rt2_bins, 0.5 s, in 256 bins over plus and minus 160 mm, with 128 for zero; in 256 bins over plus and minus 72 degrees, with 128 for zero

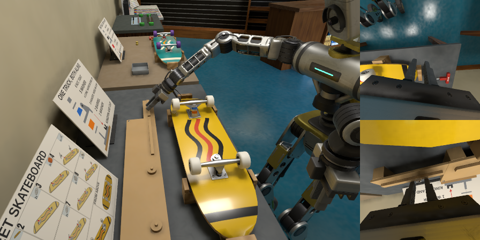R 629 -475 61, 69 -16 -71, 23 97 0, 24. L 430 320 202, 0 0 -100, 50 87 0, 19. Base. Camera 840 517 645, -30 -78 -56, -93 36 -1

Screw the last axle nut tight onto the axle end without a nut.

0 128 128 128 128 128 128 255 128 128 128 128 128 128 211 128 128 128
